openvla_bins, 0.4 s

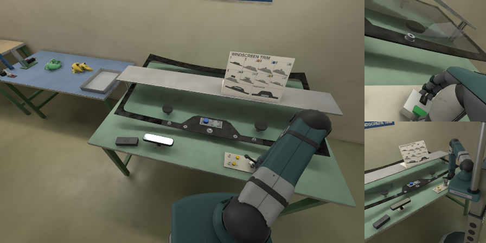R 475 277 960, -9 53 84, 83 -43 36, 37, tips 15 19 125, 24 71 125, 6 71 125. Base. Camera 1749, 0 -64 -77

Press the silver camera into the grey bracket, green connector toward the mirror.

97 100 119 127 116 111 53 129 146 123 127 119 126 127 119 125 128 128 128
